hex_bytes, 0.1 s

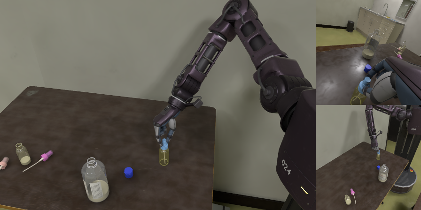R 26 635 629, 7 93 -37, -94 -6 -34, 0, tips 10 35 101, 17 56 106, 6 38 53, -9 36 47, -18 35 43. Camera 731, 0 61 79, 100 0 0

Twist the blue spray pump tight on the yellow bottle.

800800800800800800FFF800800800800800800800800800800800800800800800
